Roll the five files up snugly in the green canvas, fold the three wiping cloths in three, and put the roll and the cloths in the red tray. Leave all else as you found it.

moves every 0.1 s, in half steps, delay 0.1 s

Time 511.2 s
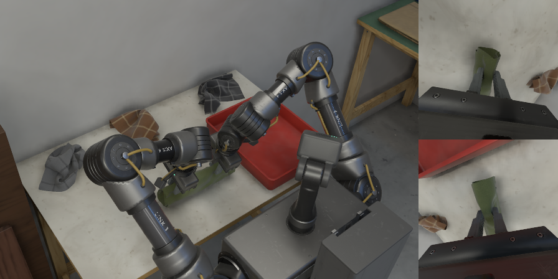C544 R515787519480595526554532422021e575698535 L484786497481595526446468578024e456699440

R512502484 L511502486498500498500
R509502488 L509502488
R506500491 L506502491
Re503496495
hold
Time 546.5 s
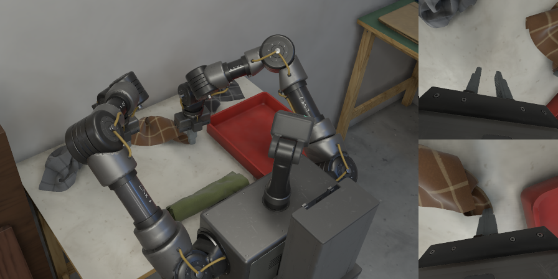C544 R496801561499600501589500545000e557709560 L444777520500600500580500560030e444697456

R502498500498502500514
R498494500498508500509
R496490499500512500519
R490492498500516500500
R488496497500520500517
R486500497500522500500
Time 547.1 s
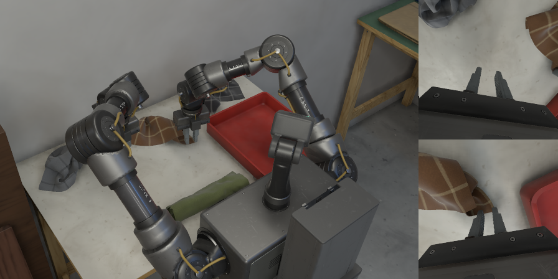C544 R495799561500600500593500537026e556709560 L444777521500600500580500560030e444697456

R488502497500522500500
R492506498500514500500
R496510499500508500500
R500510500
R500510500500500500505
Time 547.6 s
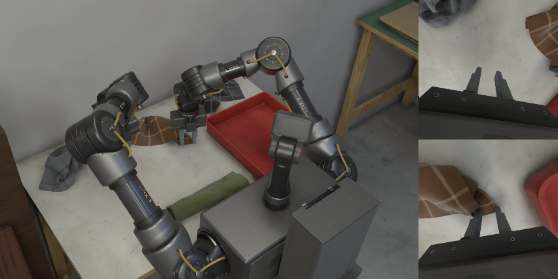C544 R492801561500600500597500524031e554711560 L444777521500600500580500560030e444697456

hold
hold
R502506500500500498497
hold
hold
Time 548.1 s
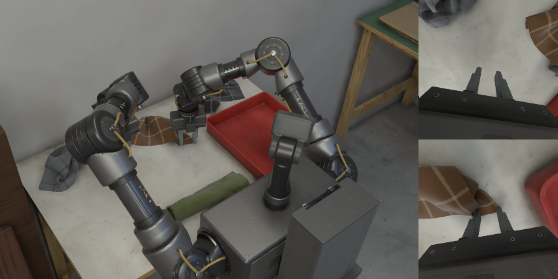C544 R492801561500600500597500524034e554711560 L444777520500600500580500560030e444697456

hold
hold
R500506500498500500494
R500506500498500500490
R498506500
R498506498500500500494
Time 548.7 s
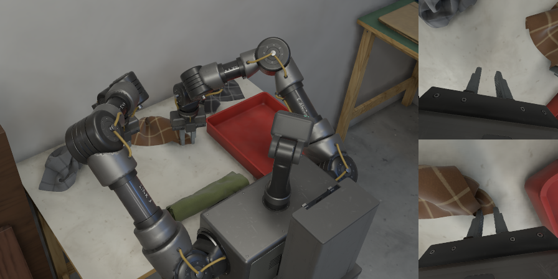C544 R492801561500600500597500524023e554711560 L444777520500600500580500560030e444697456

hold
R498506500500500500495
hold
R496506499500498500496
hold
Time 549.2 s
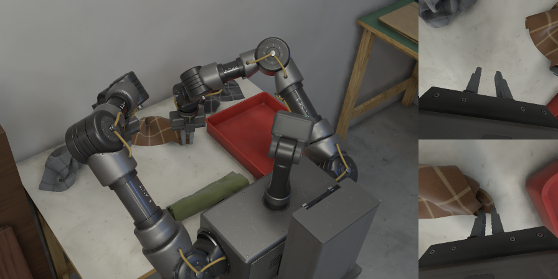C544 R492801560500600500597500524009e553711560 L444777520500600500580500560030e444697456

R496506499498500500497
R496506499
R496506499500500500495
hold
R498506500
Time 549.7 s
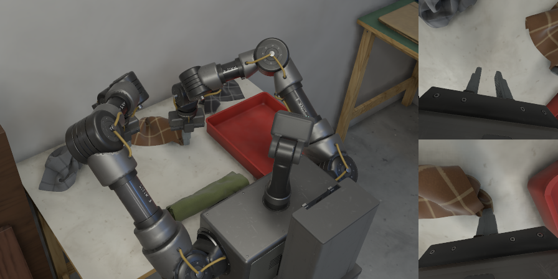C544 R491801560499600500597500524000e553712560 L444777520500600500580500560030e444697456

hold
hold
R498506498
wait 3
R500500498500502500514
R501492496502504500509
R503480495507512506500
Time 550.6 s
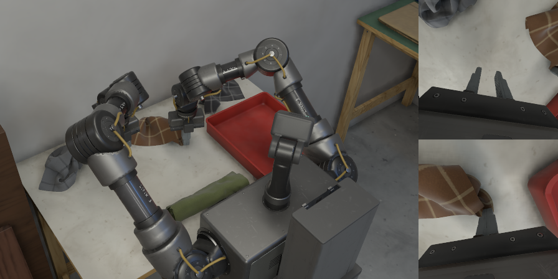C544 R491801560499600501597500523006e552711560 L444777521500600500580500560030e444697456

R505472495510518510500
R505472495513526513506
R505478497513532515511
R503484497513534517500e523482497
R502486498512534519504
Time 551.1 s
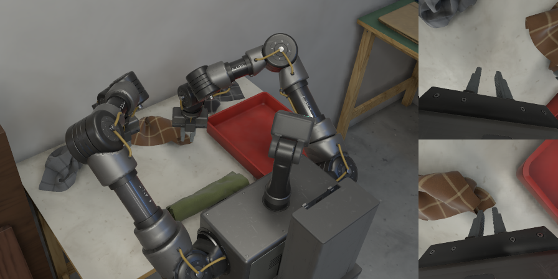C544 R492795559490599511600509503019e557708560 L444777521500600500580500560030e444697456

R502486498514534522500
R502490498512534521504 L500498500
R500492498512534521500
R500494500512534521500
R500496498511532523500
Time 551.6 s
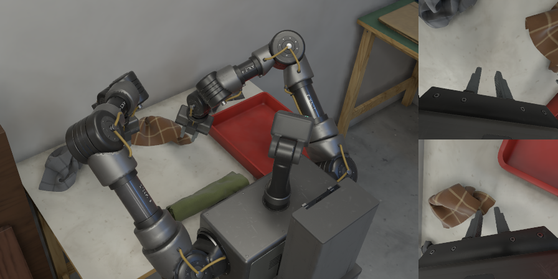C544 R492792559478594527593529475027e561705559 L444777521500600500580500560030e444697456

R502498500511530523503
R502502502511530525500
R499504506510530527500
R496504507510528529500e485496486
R497504512511526531500e483496486
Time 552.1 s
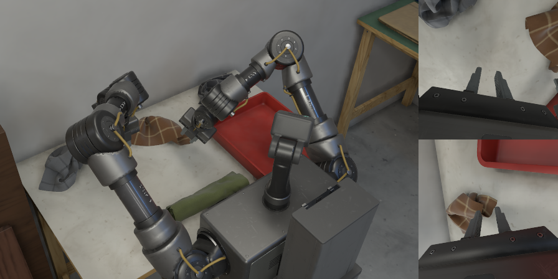C544 R492792559468584543574551456030e560703557 L444777521500600500580500560030e444697456

R497506514511524531500e478502487
R495508513509522531505e471506485
R491510514508520530500
R489512514508518528500
R491512512506512520497
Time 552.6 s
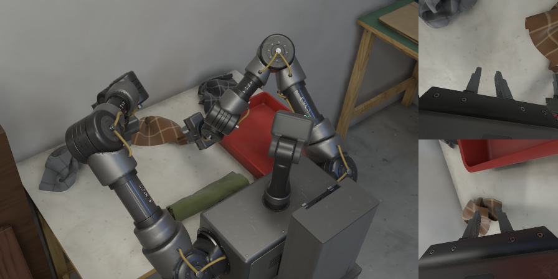C544 R490794563456570557547572449035e554704553 L444777521500600500580500560030e444697456

R493510511505508513500
R496506507
hold
hold
R500500500
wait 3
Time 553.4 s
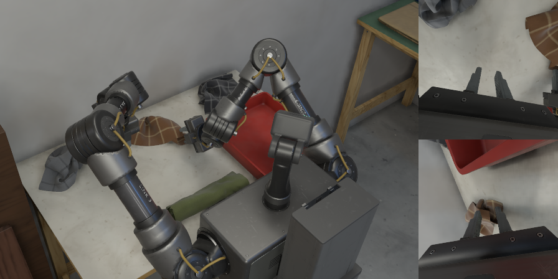C544 R489796565454564561539577449032e549707552 L444777521500600500580500560030e444697456

R498500502
R495500503
R494500507
R492500508
R490500508
R490500508
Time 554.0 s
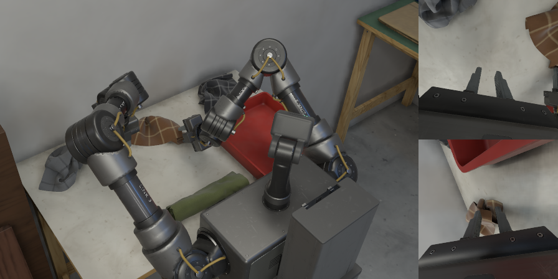C544 R488796566454564561539577449032e549707553 L444777521500600500580500560030e444697456

R492500510
R491500512
R492498510
R492496508500500500492
R495498505
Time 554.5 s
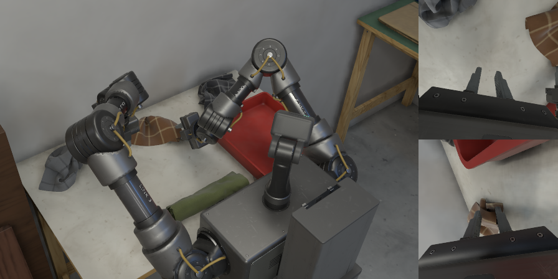C544 R485796569454564561539577449032e550709555 L444777521500600500580500560030e444697456

R500500502500500500483
R502502500
R502504498500500500493
R503504497
R503504497500500500495
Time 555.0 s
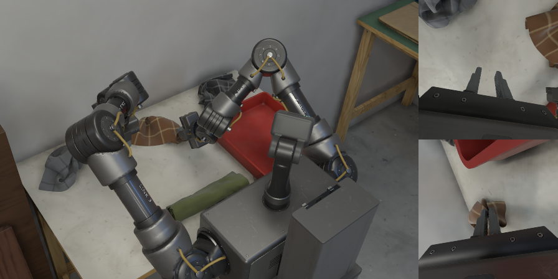C544 R485796569454564561539576449006e550709555 L444777521500600500580500560030e444697456

R503504497
R501504496
R501502496
hold
hold
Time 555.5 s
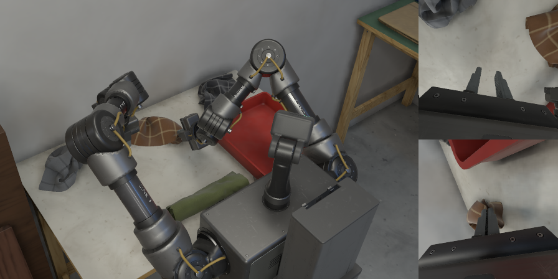C544 R486797568454564561539576449002e549709555 L444777521500600500580500560030e444697456

hold
R500488500498500500500 L498498498500492500500
R500474498497500497500 L495496495500484498505
R503456497493500496500 L493492494503476497500
R505444495491500494500e546464496 L491488494503468495500
R505440495490500492500e547462492 L491486494504464493500
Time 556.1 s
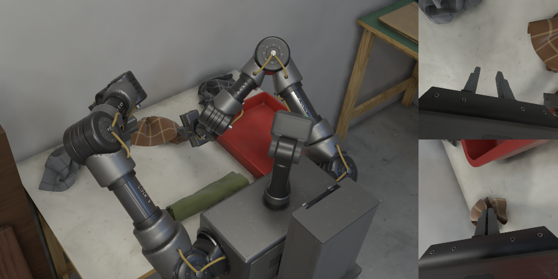C544 R486792568455567560540575447002e553706555 L443776520501600501574499568035e443697455

R505440495490500492500e545466492 L494486492504462491500
R504446493488500491500 L495484495507460489500
R506452491488500491500 L495484497505460487505
R508456492488500491500 L495484497505462485500
R508458492490500492500 L495484497505464485508
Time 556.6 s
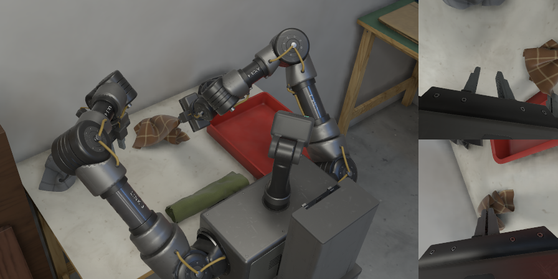C544 R487778566460575553545566440002e563699553 L441772519509599507547490588035e437699449

R508460492490500492500 L497482497506464483500
R508460492488500491500 L497482497506464483500
R508460492488500491500 L497484497506466481500
R508460492488500491500 L498484498506466481505
R508458494490500492500 L498484498507466479500
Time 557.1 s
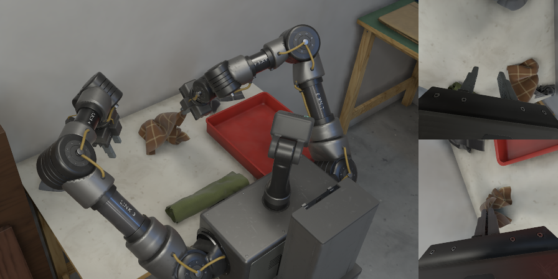C544 R489768564466583544550556434002e569695552 L440768518520597516514481597043e429704442

R506456493491500494500e511480480 L498484498509466477500
R506452493491500494500 L500486500509468477500
R504446493492500492500 L500486500507468477505
R506442493492500492500e506472456 L502486502508470475500
R505438495493502494500e507468448 L505488505508470473500
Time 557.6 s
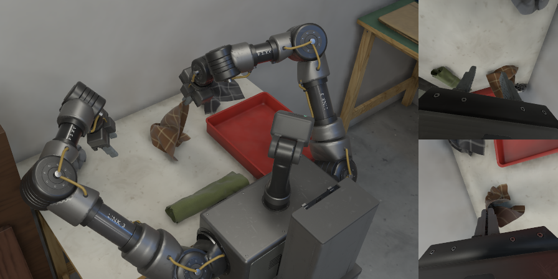C544 R491756562472588537553547430002e571690547 L440764518531590530481475595053e420711433

R503436495493502494500e504474454 L506490508509472471500
R503436495493500494500e495480460 L510490510509474469503
R502436498493500494500e491484459 L511492515507476469500
R502434498495500497500e488484454 L513490515507476469500
R503432497495500497500e484484445 L515490518509478469500
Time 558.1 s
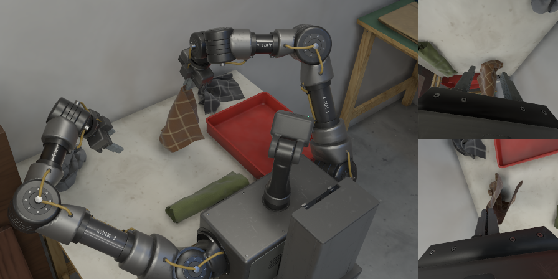C544 R492740561476592531555539427002e571684535 L442761520543578545453477585056e412722425

R503434497497500497500e480482434 L515492518509478467503
R502438498497500495500e474486433 L515494518509480469500
R502444500e468494442 L511494515508484473500
R500454500498500498500e469500456 L511494513507488479500
R500468500498500500500e476502468 L508496510506492483500
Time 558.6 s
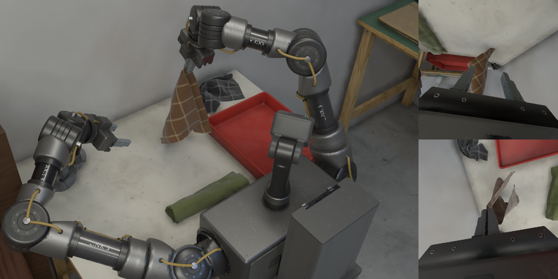C544 R492723560479594528557535425002e566680520 L445759524552562559433487573059e407734421

R502482500 L505498505504494491500
hold
hold
hold
R500500500
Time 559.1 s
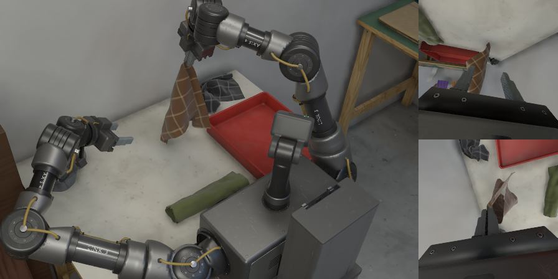C544 R492719560479594527557534425002e563681516 L446759525554556563429490570059e405738419

hold
hold
L500502500
hold
hold
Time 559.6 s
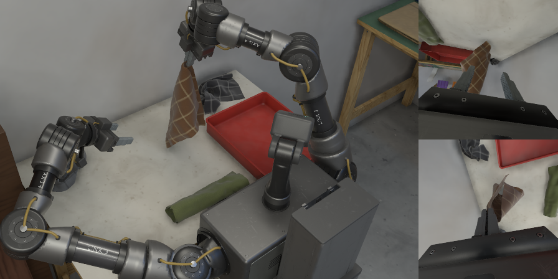C544 R492719560479594527557534425002e563681516 L446759526554556563429490570059e405738419

hold
hold
hold
hold
hold
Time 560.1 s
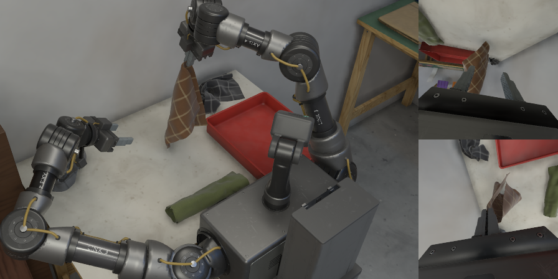C544 R492719560479594527557534425002e563681516 L446759526554556563429490570059e405738419

hold
hold
hold
hold
hold
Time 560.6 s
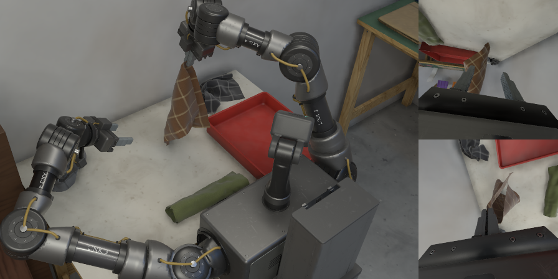C544 R492719560479594527557534425002e563681516 L446759526554556563429490570059e405738419

hold
hold
hold
hold
hold
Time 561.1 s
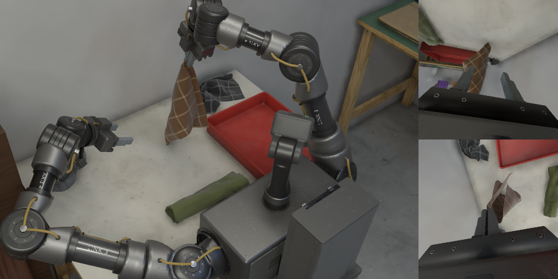C544 R492719560479594527557534425002e563681516 L446759526554556563429490570059e405738419

hold
hold
hold
hold
hold
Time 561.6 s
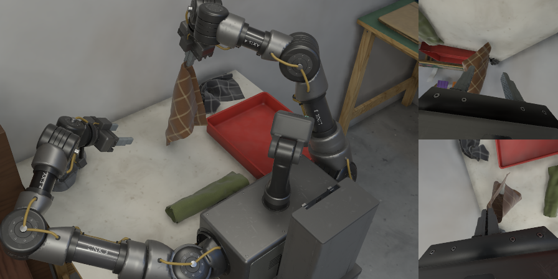C544 R492719560479594527557534425002e563681516 L446759526554556563429490570059e405738419

hold
hold
hold
hold
hold
hold
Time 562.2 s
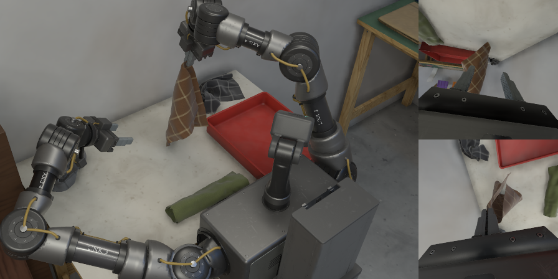C544 R492719560479594527557534425002e563681516 L446759526554556563429490570059e405738419

hold
hold
hold
hold
hold
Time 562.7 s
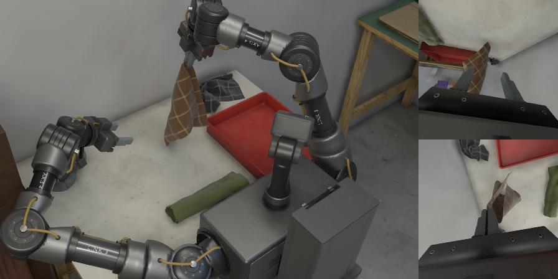C544 R492719560479594527557534425002e563681516 L446759526554556563429490570059e405738419

hold
R500498502505498497500
R497496503512494492500
R495494505519488488500
R494494507526484485500
R494492509528482484500
R493490511530482484500
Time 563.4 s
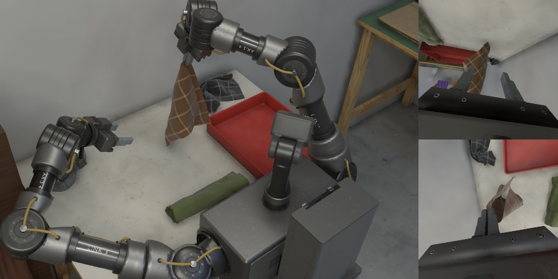C544 R491718561484591537564538434002e559681510 L446759525554556563429490570059e405738419

R493490511531482482500e482504469
R492490508533482483500e487504475
R492492508531482482500e490504479
R493492511531482482500e493504484
R493490511531482482500e499502485
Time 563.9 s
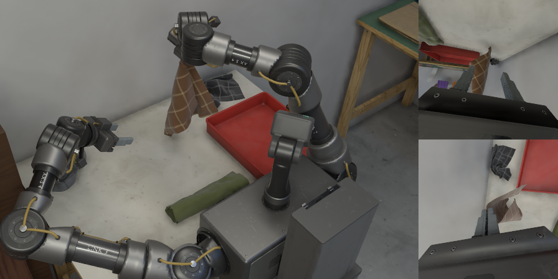C544 R489716564489581558580542456002e556682503 L446759526554556563429490570059e405738419

R492492510531480482500e502500490
R492492510533480483500e504498493
R493492511533480483500e508496494
R494490509531482482500e506496499
R494490509531482482500e508496502
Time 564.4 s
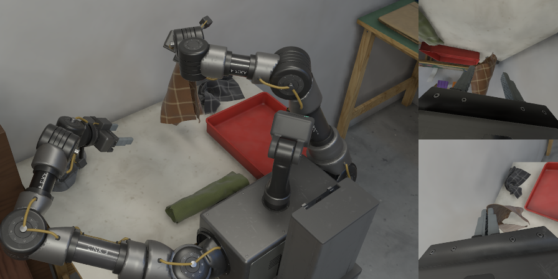C544 R487714567489564576591537482002e556682500 L446759525554556563429490570059e405738419

R493492511531482482500e508496502
R493492511531482482500e511496507
R492490508531480482500e511496507
R493490511531480482500e512496503
R493492511531482482500e510496510
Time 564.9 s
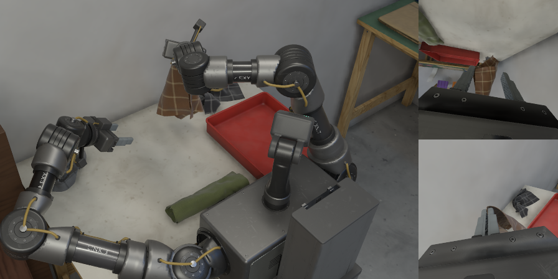C544 R486712569484543589597524506002e558681501 L446759525554556563429490570059e405738419

R493492511530482484500e509496514
R492492508528482486500e510496510
R494492509526484485500
R497494505521488488500
R497496503516492491500e504498511
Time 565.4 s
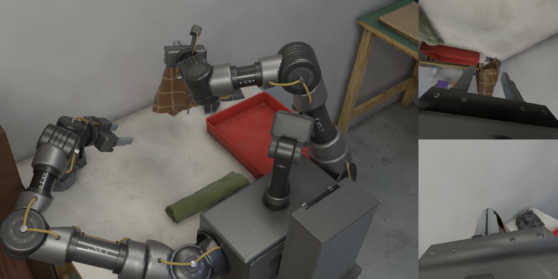C544 R484710572474523594597506525002e560680503 L446759526554556563429490570059e405738419

hold
R500500502502498498500
hold
hold
hold
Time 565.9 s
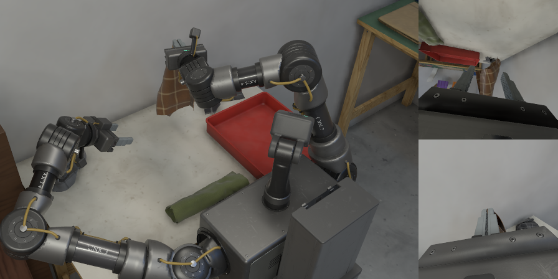C544 R483709572471517594596500529002e561680505 L446759526554556563429490570059e405738419

hold
hold
hold
hold
hold
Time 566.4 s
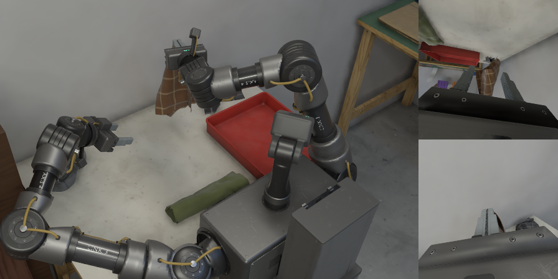C544 R483709572471517594596500529002e561680505 L446759526554556563429490570059e405738419

hold
hold
hold
hold
hold
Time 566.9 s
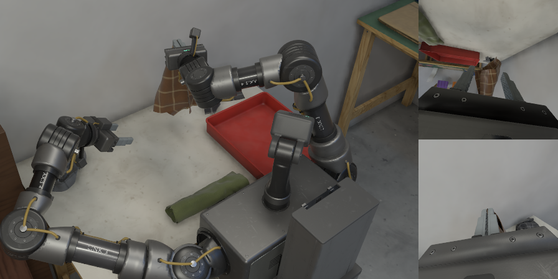C544 R483709572471517594596500529002e561680505 L446759526554556563429490570059e405738419

hold
hold
hold
hold
hold
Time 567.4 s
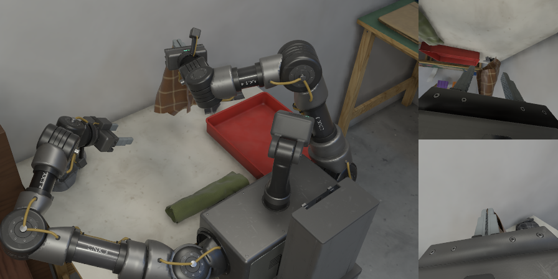C544 R483709572471517594596500529002e561680505 L446759526554556563429490570059e405738419

hold
hold
hold
hold
hold
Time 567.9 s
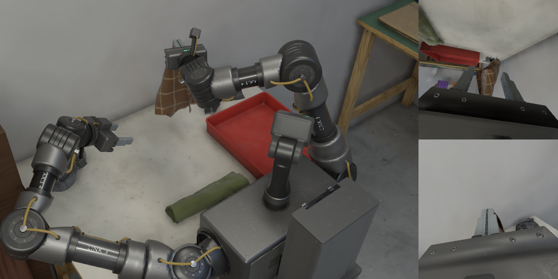C544 R483709572471517594596500529002e561680505 L446759526554556563429490570059e405738419

hold
hold
hold
hold
hold
